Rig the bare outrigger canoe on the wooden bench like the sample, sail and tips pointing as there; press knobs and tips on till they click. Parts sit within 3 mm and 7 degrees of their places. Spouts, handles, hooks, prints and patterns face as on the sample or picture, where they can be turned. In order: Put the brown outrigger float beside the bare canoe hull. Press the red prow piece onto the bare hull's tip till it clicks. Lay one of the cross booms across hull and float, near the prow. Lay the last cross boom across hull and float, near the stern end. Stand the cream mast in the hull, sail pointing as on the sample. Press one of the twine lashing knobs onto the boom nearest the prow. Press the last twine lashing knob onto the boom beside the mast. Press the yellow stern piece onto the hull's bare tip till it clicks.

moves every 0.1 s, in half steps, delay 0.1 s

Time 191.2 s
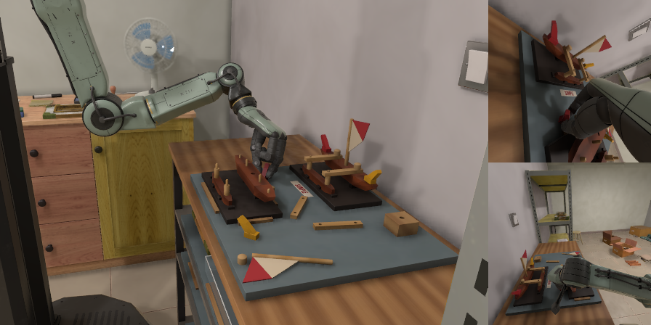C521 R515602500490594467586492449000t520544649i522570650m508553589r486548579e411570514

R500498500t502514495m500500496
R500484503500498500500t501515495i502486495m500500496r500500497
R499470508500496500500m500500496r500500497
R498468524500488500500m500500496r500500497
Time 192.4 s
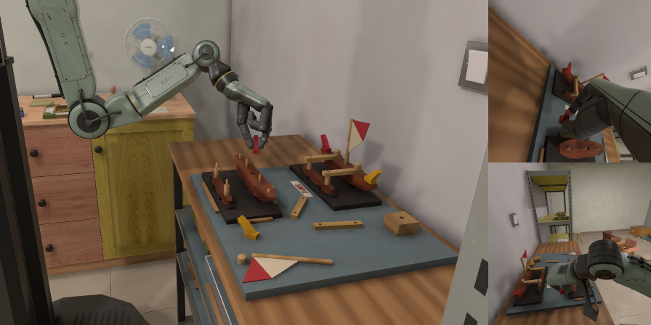C521 R507586514506594465600492495000t519545649i521570650m508554577r486551568e399573512

R464478470500468500500
R467486467500474500500
R471492469500482500500
R480506478500488500500
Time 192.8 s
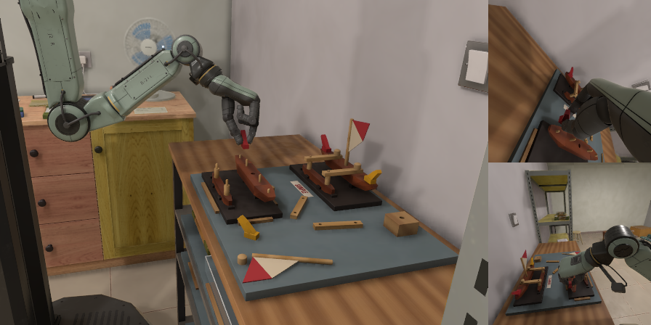C521 R500582507513594467598491515000t519545649i521570650m508554576r486551568e390573510

R489516486
R495514494501498502500
hold
hold
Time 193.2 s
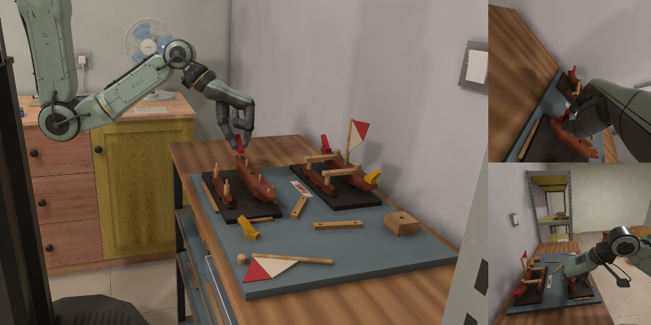C521 R498584505514594468598492518000t519545649i521570650m508554576r486551568e386573509

hold
R502502499
R502506499
R500508500
R499508498
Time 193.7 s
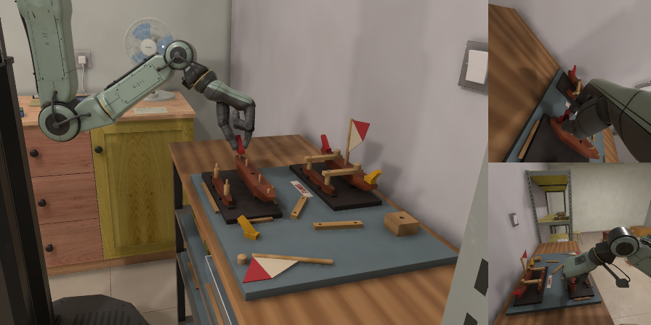C521 R499585505514594468598492518000t519545649i521570650m508554576r486551568e386573509

R499510498
R500510500
hold
R500502500
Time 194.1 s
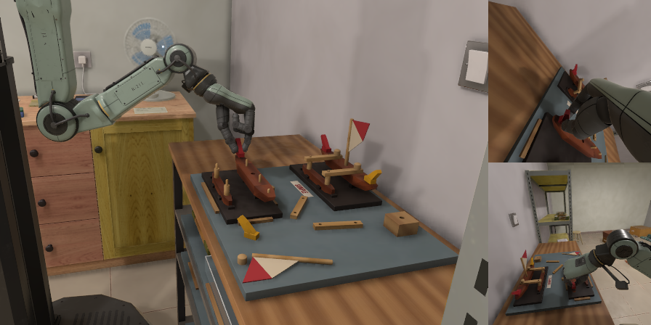C521 R499587505514594468598492518000t519545649i521570650m508554576r486551568e385573509

hold
hold
R500506500500502500500t503517494i503485495
R500512500t503518493i503483494
R500514500500502500500
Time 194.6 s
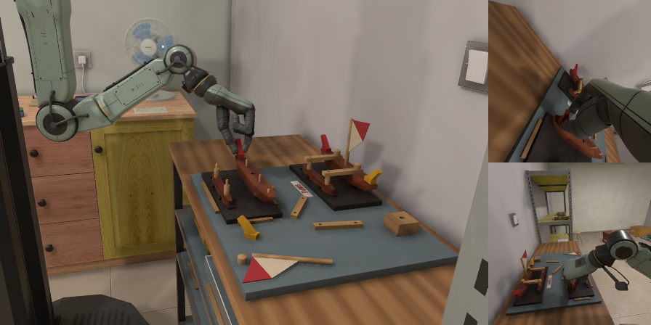C521 R499588505514594468598492517000t520545649i522570650m508554576r486551568e385573509

R500516500500504500500
R500520500t503517494
R501522502500502503500
hold
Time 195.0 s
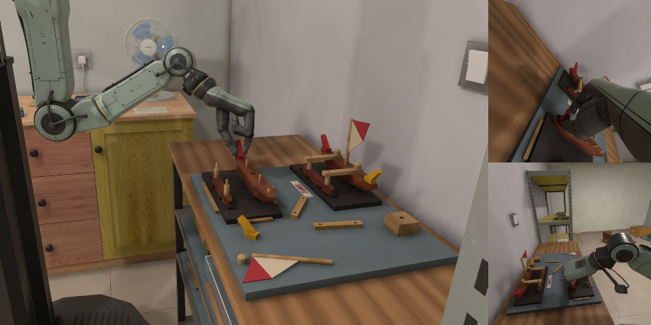C521 R499589505514594468598490515000t519545648i521570650m508554576r486551568e384573509

R502522499
hold
hold
R500514500500496503500
R500506500500494503500t502513496i502487496
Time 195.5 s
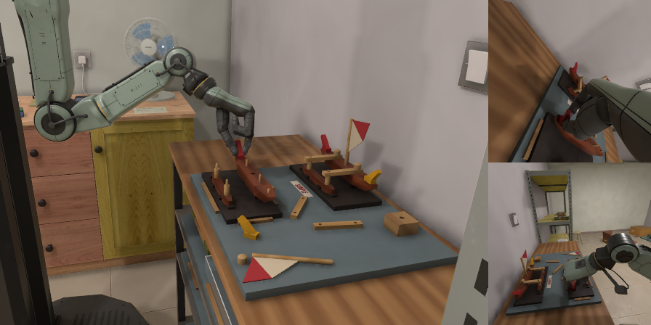C521 R498589505514594467598491515000t518545648i521570650m508554576r486551568e384573509

R502504499t501504499i501495499
R500504500501498502500t499500500i500500499
R500502500t499500500i500501500
Rt500499500i500501500
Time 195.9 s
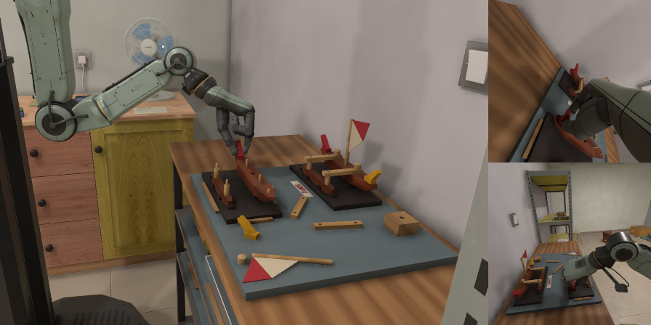C521 R498588505514594468598492518000t518544648i521571650m508554576r486551568e384573509

R502500499
R500496500t500497500i500502500
R499478506t500492500i499506500m500499503r500499503
R502460509t501492500i499507500m500498505r500498507
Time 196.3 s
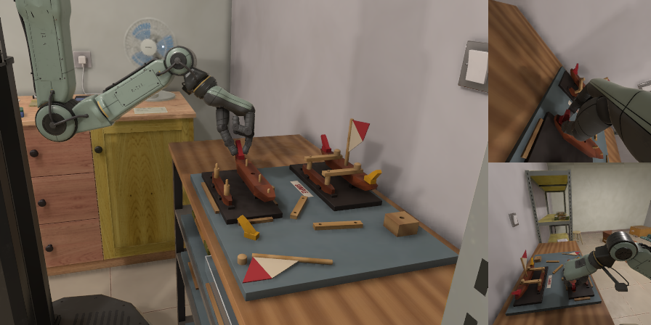C521 R498588505514594468598492518003t518542649i521573650m508554576r486551568e385573509

R514456505t501495500i499504500m500499509r500497508
R526462500m500501506r500498507
R519480498i500499500m500500504r500499505
Rm500500503
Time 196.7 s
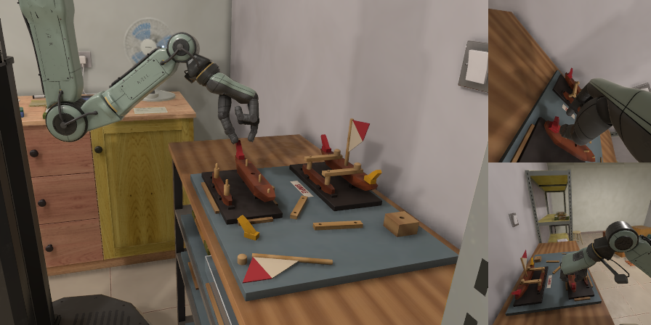C521 R502579506514594468598492518011t519535648i520578650m508553584r486548577e393573510

Rm500500503r500500502
hold
Rm500500502
Rt500495501i499507501
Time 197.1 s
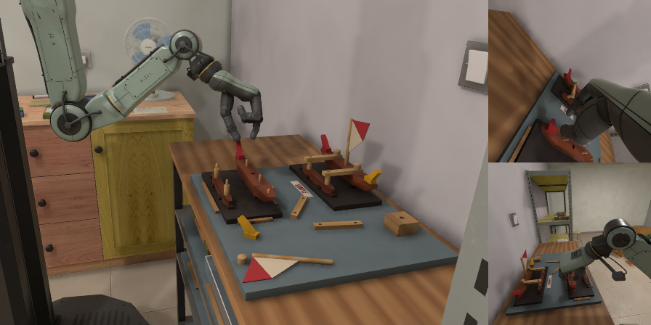C521 R502579506514594468598492518011t519535648i521577650m508553587r486548579e393573510

Rt500481503i499522503
Rt500468502i499534501m500500501
Rt500459498i500535498
Rt500469496i500527495
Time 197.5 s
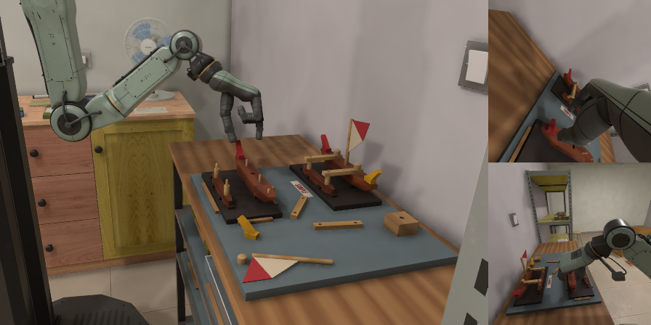C521 R502579506514594468598492518048t519512651i519605653m508553589r486548579e393573510

hold
hold
Ri500503499
hold
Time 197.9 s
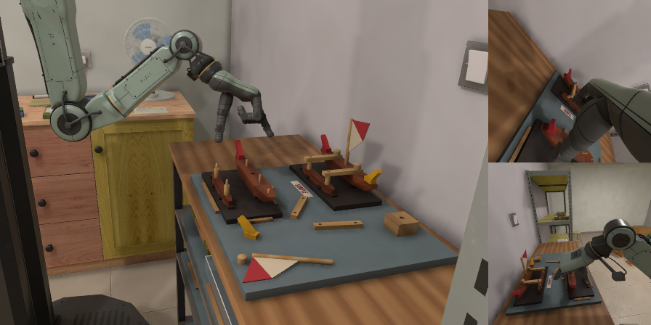C521 R502579506514594468598492518081t519487647i519623649m508553589r486548579e393573510

R504498499t500507501i500497501
R515498496t500510501i500493501
R527498492t500513501i500490501
R540496486t500511500i500489500
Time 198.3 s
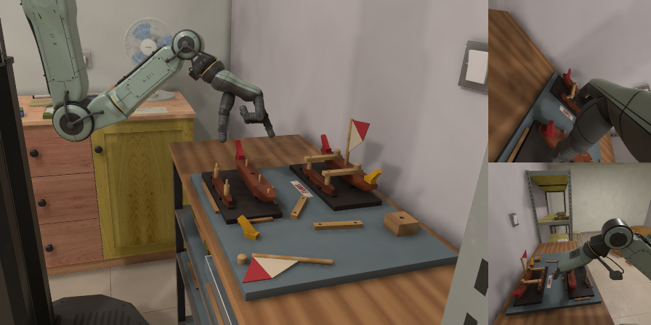C521 R505579505514594468598492518068t519497649i520615650m508553589r486548579e397573510

R551496481500502500500t500511500i500490499
R557498476503504500500t500510499i500490499
R557498468508508501500t501510495i500490495
R550498463515514503500t501511487i500490489
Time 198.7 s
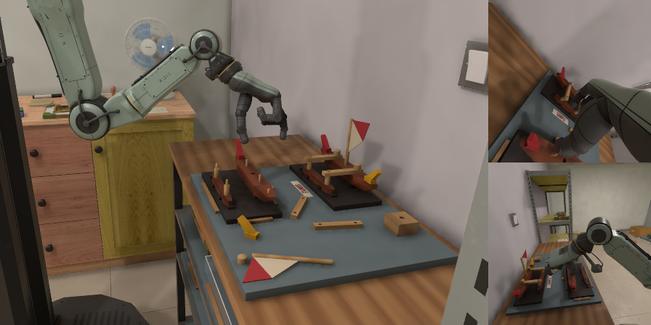C521 R517578500512595471599492514047t520511647i520602649m508553589r486548579e409571509

R543500461521520504500t502511483i502490485
R536500462524524502500i502491485
R532500463526526500500t501506492i502491492
R529502462526526500500t501507496i502490496
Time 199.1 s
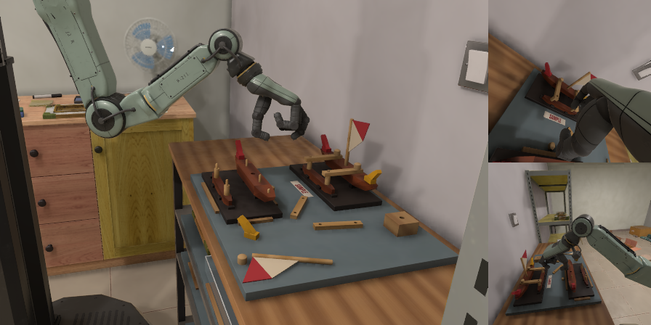C521 R525578492506599487600494496029t522522631i522588631m508553589r486548579e419568505

R526504462526526500500t501510498i501494499
R520508461524526499500i500495500
R518512458525524496500t500506500i500496500
R517518456523524494500t500501500
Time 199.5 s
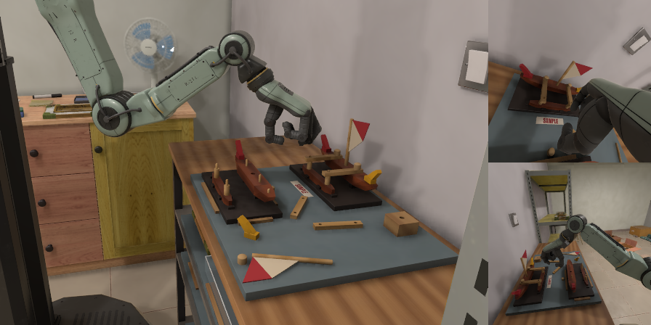C521 R530580484505600506597496475015t522532629i523580631m508553589r486548579e424566501

R514524456522524493500
R510528457521522494500t500501500
R505534455516518495500t500499500i500498500
R505544448508510497500i500499500
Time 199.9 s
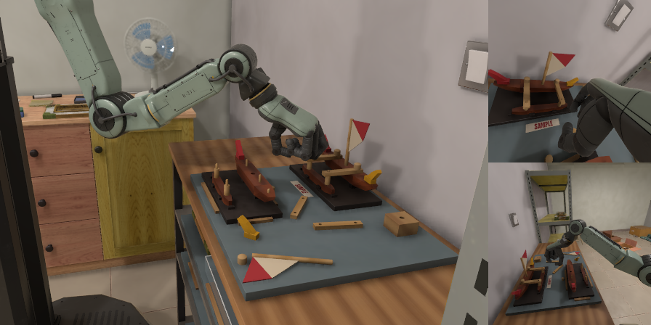C521 R533586474512597520591498459013t522533629i523578630m508553589r486548579e422566497

R504552444502504499500t499500500
R504554446t500504499i500497499m500500499r500500499
R503552455t500502500i500501500m500500501r500501500
R501544472t500501500
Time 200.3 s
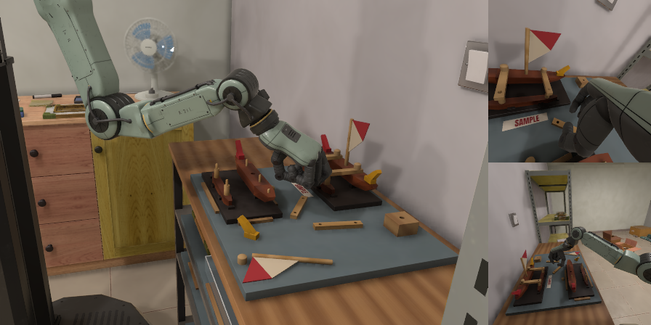C521 R534598463512597521591498458011t522535628i524576630m508553589r486548579e422566494

R500532487r500500501
R499516498
hold
hold
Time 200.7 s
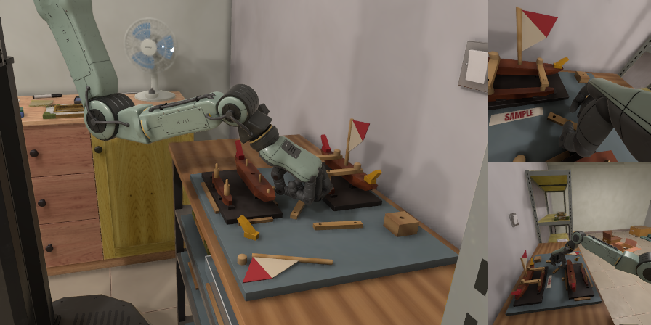C521 R534602461512597521591497458012t522534629i523578630m508553590r486548580e421566494

R501510502
R501520504
R501524504
R502520503
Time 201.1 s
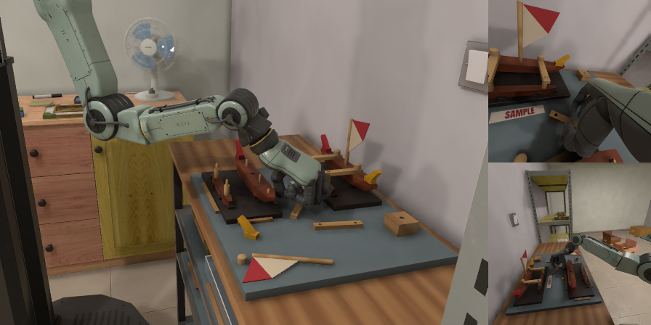C521 R534606462512597521591497458012t522534629i523578630m508553590r486548580e421567494

R501516502
R501510502t500502500i500499500
R498506501t500505500i500495500
R498504501
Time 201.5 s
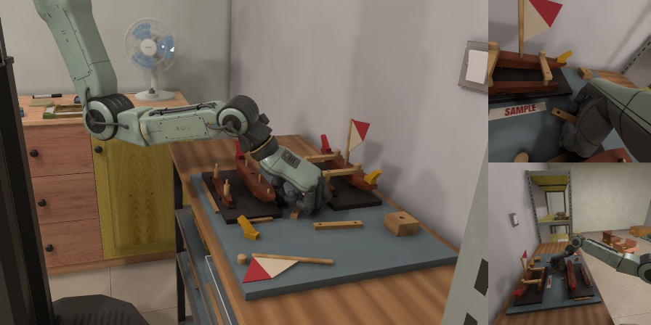C521 R534609462512597521591497458010t522536629i523577630m508553590r486548580e420567494

Ri501495500
Ri501495500
Rt500501500i501495500
Rt500501500i500495500
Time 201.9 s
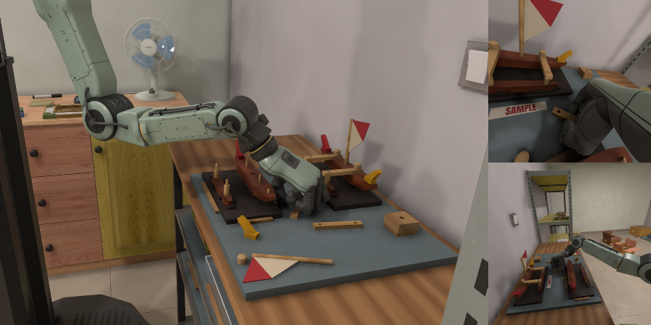C521 R534609462512597521591497458004t522539628i524571631m508553590r486548580e420567495

Rt500500499i500499499m500500499
Rt501504498i501496497m500500497r500500497
Rt501508496i502492495m500499496r500500496
Rt501509496m500500496
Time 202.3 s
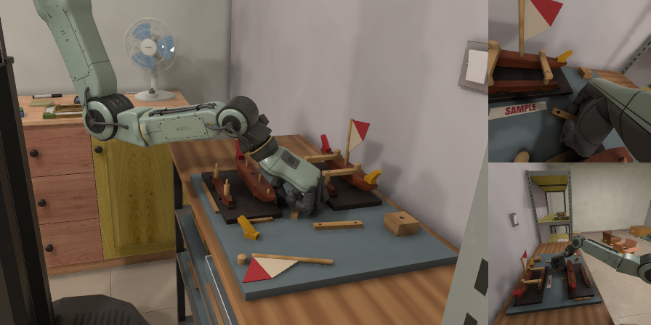C521 R534609462512597521591497458002t523540627i525570630m508552587r486548578e420567495

R501498502500502500500t501508498i501492497m500500496r500500496
R499480506t500504500i500496499m500500496
R497460512500506500500m500500496r500500497
R492444529502516499500m500500496r500501497
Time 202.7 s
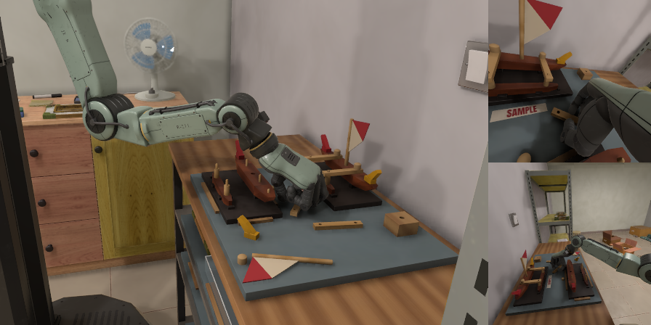C521 R534604463513597520589497455002t522540628i524570631m508552582r486548574e420567495

R487438545502524499500t501504498i501495497m500500496r500501497
R485440555502530499500t501506497i501494497m500500496r500501497
R482446558503536500500t501507497i501493496r500501497
R476456554503536500500t501508497i502492496m500501498
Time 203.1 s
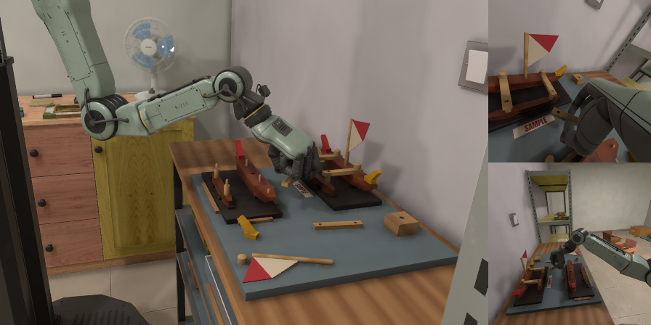C521 R531592474519597518577497436002t522540628i524570631m508553577r486550570e416569501

R471462551502536499500t501509496i502491495m500501498r500501498
R459476548503536500500t501510496i502490495m500501499r500502499
R450486544503536500500
R443494537502536499500t501511495i502489494r500501499
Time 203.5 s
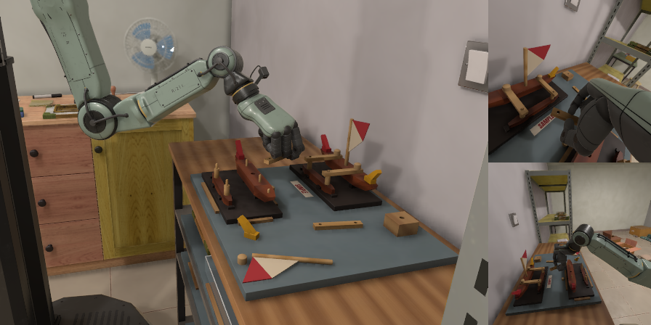C521 R522585485524596514556497418002t522540628i525570631m508554576r486552568e411571507

R437500529502536499500
R427504517503536500500
R421504506503534500500
R428506498501528502500
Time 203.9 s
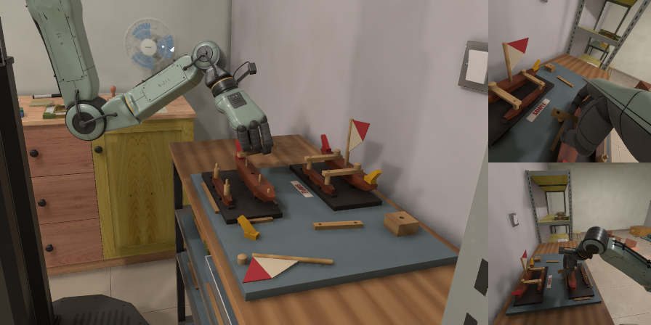C521 R507585489529595508532498405002t522540628i525569631m508554576r486552567e400572510

R437510494501522502500
R457518493501514502500
R476524496500508500500
R490518497t501509496i501490495
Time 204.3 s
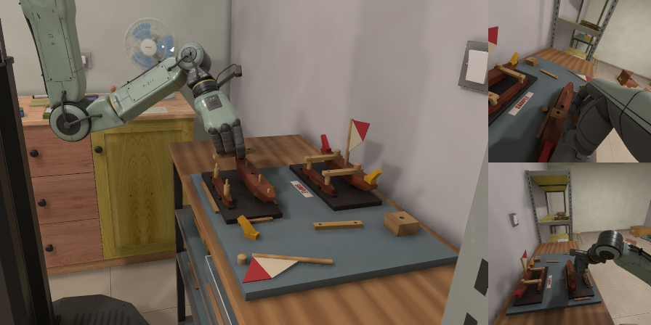C521 R497589487531595505520498402002t522540628i525569631m508554576r486552567e392573510

R497506500500500503500t501505498i501493497m500501499
R500500500500500503500t501504499i501494498
Ri501494497
R500502500
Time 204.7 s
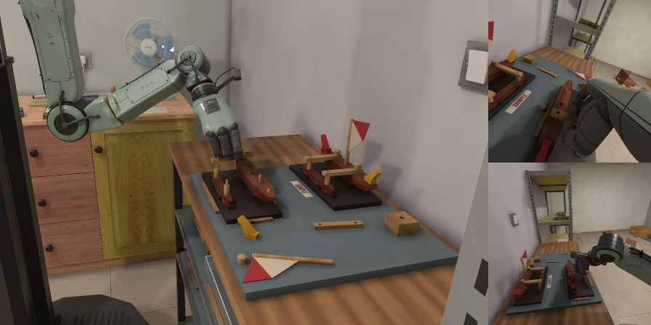C521 R497589487530595504520498402003t523540629i525569631m508555575r486552567e392573510

R500504500499502498500
R500508500496502495500
R498510501
R498508501500500497500
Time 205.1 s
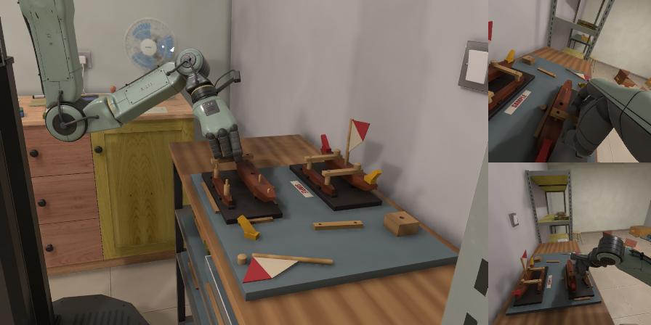C521 R497591487531595502519496402003t523540629i525569631m508555575r486552567e390573510

R500506500
R502506499500500500500
R503508500498500504500
R501508502497500510500
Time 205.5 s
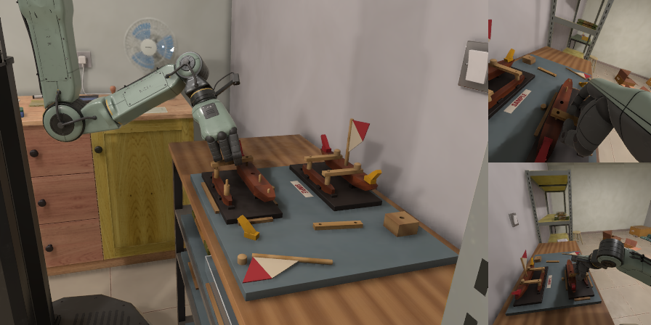C521 R497593487531595502519496402003t522540629i525569631m508555575r486552567e390573510

R501510502
R503510500499500506500
R500510500
R500508500498500501500t501506498
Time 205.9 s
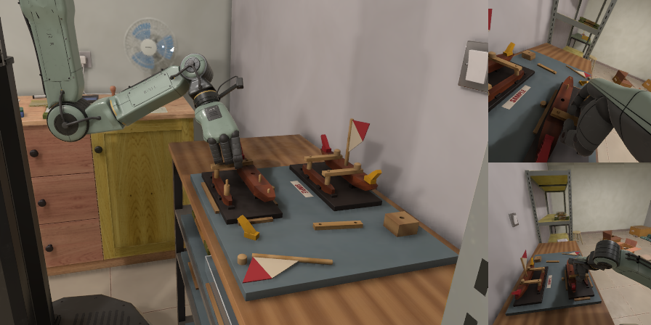C521 R497595487527596501519496402003t522540629i525569631m508555575r486552567e391573510

Rt501505498
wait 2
R500502500t500503499i500497499
R500504500t499500500i500499500
R500502500t500499500i500501500
hold
R500500500t500499500i500501500
R500496500t500498500i500501500
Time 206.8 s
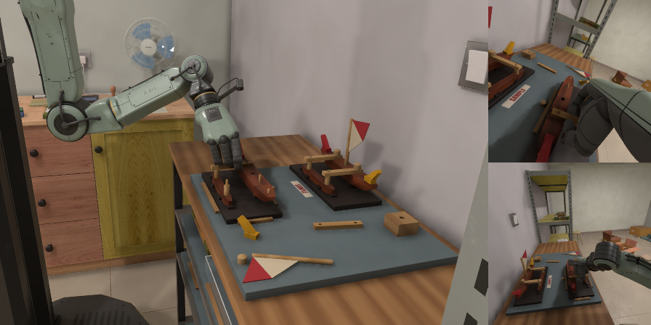C521 R497595487526596501519496402005t522538629i525570631m508555575r486552567e391573510

R499478498t500495500i499506500m500500501r500500501
R501460494t500498500i499504499m500499504r500498504
R517458479500502500500t500497500i499505499m500498507r500498506
R537464463i500504500m500498509r500499506
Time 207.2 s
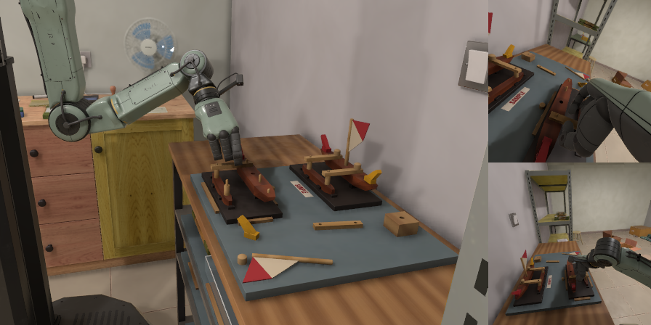C521 R497589486527596501519496402011t522535629i524575630m508554578r486551569e395573510

R556474448501502502500t500499500i500503500m500499509r500499507
R570478437501504502500r500499506
R578484431500506500500t500501500m500500504r500499505
R580488430498506501500
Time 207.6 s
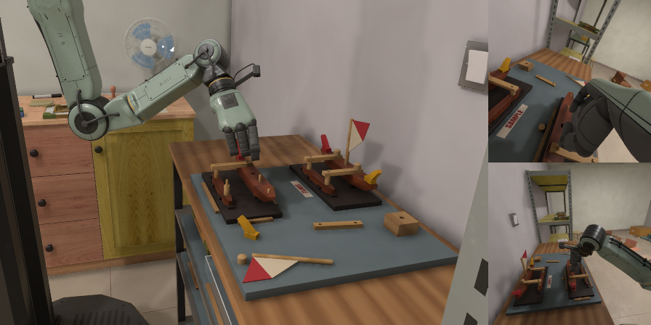C521 R510584474526597501517497401012t522534629i524578630m508552588r486549578e413570507

R580494430498506501500
R580502430500506500500
R578514431499506498500
R577526432499506498500
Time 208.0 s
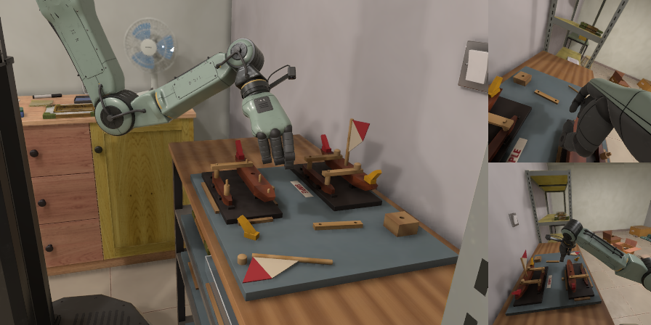C521 R528583458524597500512497401012t522534629i524578630m508552589r486549579e430564501

R573542438500506500500m500500501
R567554443
R557558450499504498500
R546554461
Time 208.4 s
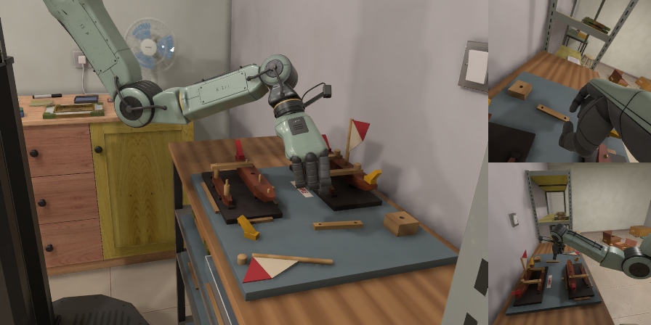C521 R543593444523597500509498400011t522535629i524578630m508552590r486549579e442556495

R532544475
R519536488499502498500
R508520497
hold
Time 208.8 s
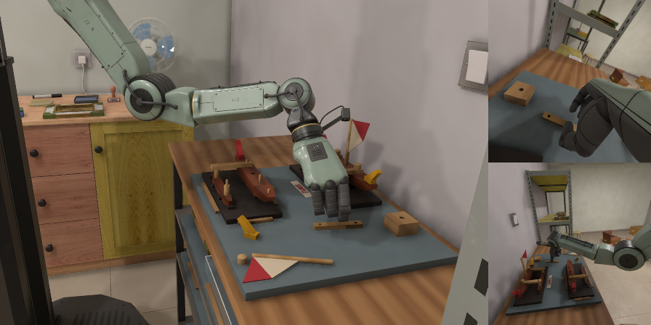C521 R549602439523597499507498400011t522535629i524578630m508552590r486549579e447553493

R500500503
hold
hold
hold
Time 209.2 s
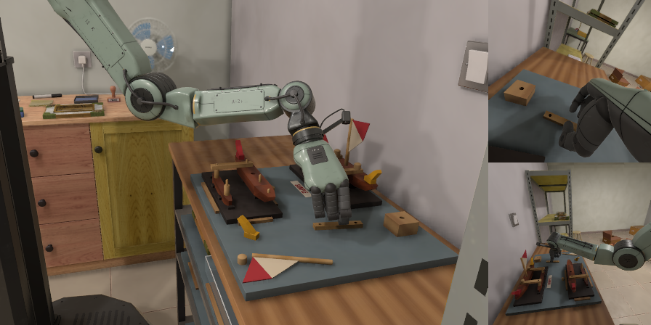C521 R549602440524597499507497400011t522535629i524578630m508552590r486549579e446553493

R501512502
R503520500
R503524500
R503522500
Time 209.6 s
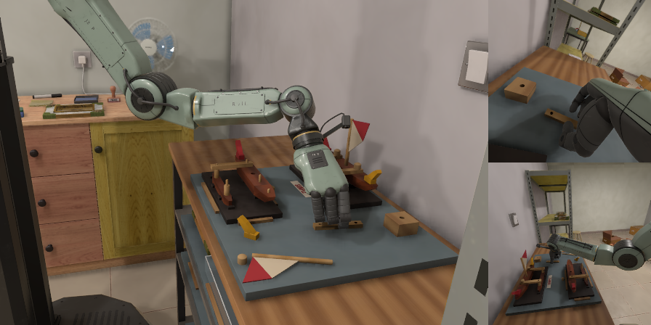C521 R550606440524597499507497400011t522535629i524578630m508552590r486549579e447553493

R503516500
R503510500t500501500i500499500
R501506502t500505500i500495500
hold
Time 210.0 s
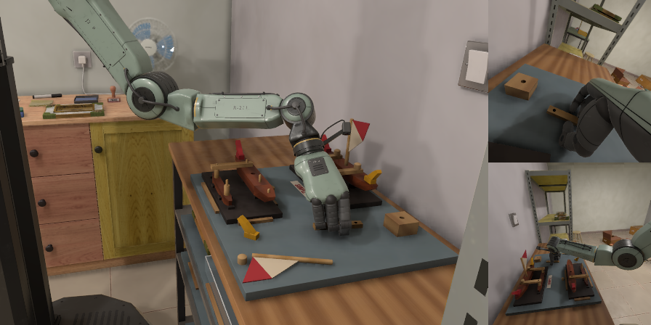C521 R550609440524597499507497400011t522535628i524578630m508552590r486549579e447553493

R500504500i500495500
Ri501495500
Ri501495500
Rt500498500i500498500
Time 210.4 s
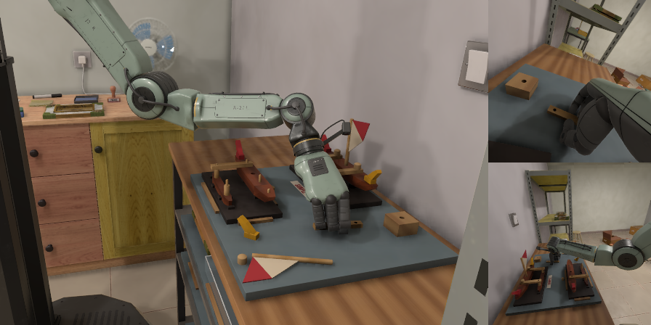C521 R550609440524597499507497400003t522539628i524571631m508552590r486549579e447553493

Rt500501499i500498498m500500499r500500499
Rt501505497i501494496m500500496r500500496
Rt501509496i502491495
Rm500500496r500500496
